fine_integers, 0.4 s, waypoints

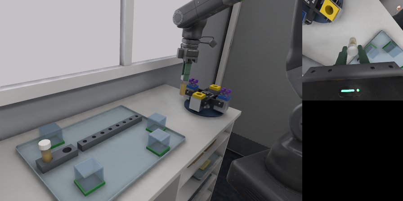R 512 92 1026, 0 1 -100, -93 36 1, 28. Base. Camera -130 561 1264, 81 -41 -42, -41 -91 8
51153,9188,102641,-17782,25893,131,2777,0,0,0

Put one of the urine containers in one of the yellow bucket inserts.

53901,-2861,102058,-17785,25910,52,2337,3,-12,0
